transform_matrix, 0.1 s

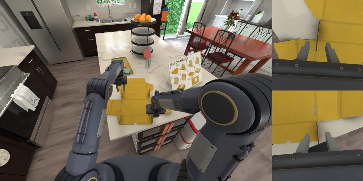R 410 -116 86, 25 0 -97, 0 -100 0, 40. L 634 125 89, -12 0 -99, 1 -100 0, 40. Base. Head 0 46. Camera 54 -1 683, 70 0 -72, 0 -100 0
right matrix: 0.969 0.002 0.248 0.410 0.001 -1.000 0.004 -0.116 0.248 -0.004 -0.969 0.086; gripper: 0.040
left matrix: 0.992 0.007 -0.124 0.634 0.007 -1.000 -0.003 0.125 -0.124 0.002 -0.992 0.089; gripper: 0.040
base: 0.000 0.000 0.000
head: -0.001 0.800

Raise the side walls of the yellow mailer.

right matrix: 0.928 0.004 0.372 0.409 0.003 -1.000 0.004 -0.114 0.372 -0.003 -0.928 0.056
left matrix: 0.982 0.007 -0.187 0.635 0.006 -1.000 -0.003 0.124 -0.187 0.002 -0.982 0.060
head: -0.002 0.800
